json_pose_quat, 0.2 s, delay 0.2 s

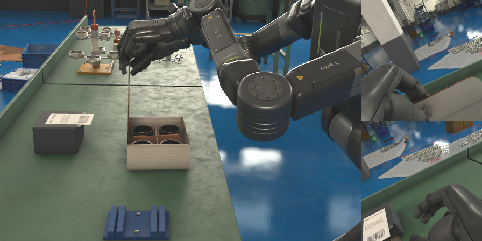R 562 -211 177, 57 55 -62, 69 -72 0, 24, tips 14 27 124, 24 66 126, 6 66 125, -10 40 66, -21 39 59. L 559 -13 255, 41 -25 -88, -91 -1 -42, 2, tips 15 -37 125, 24 -55 126, 6 -53 126, -9 -41 66, -21 -39 59. Base. Camera 552 1104 548, -10 -92 -37, -100 9 3
{"right": {"position": [0.562, -0.211, 0.177], "rotation": [0.165, -0.834, -0.336, -0.406], "gripper": 0.024, "thumb": [0.014, 0.027, 0.124], "index": [0.024, 0.066, 0.126], "middle": [0.006, 0.066, 0.125], "ring": [-0.010, 0.040, 0.066], "little": [-0.021, 0.039, 0.059]}, "left": {"position": [0.559, -0.013, 0.255], "rotation": [0.062, -0.668, 0.702, -0.239], "gripper": 0.002, "thumb": [0.015, -0.037, 0.125], "index": [0.024, -0.055, 0.126], "middle": [0.006, -0.053, 0.126], "ring": [-0.009, -0.041, 0.066], "little": [-0.021, -0.039, 0.059]}, "base": [0.000, 0.000, 0.000]}

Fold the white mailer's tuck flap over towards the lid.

{"right": {"thumb": [0.015, 0.027, 0.124]}, "left": {"position": [0.538, -0.013, 0.248], "rotation": [0.160, -0.627, 0.686, -0.332], "gripper": 0.000, "thumb": [0.016, -0.051, 0.120], "index": [0.022, -0.047, 0.123], "middle": [0.006, -0.046, 0.122], "ring": [-0.010, -0.041, 0.063], "little": [-0.021, -0.039, 0.056]}}
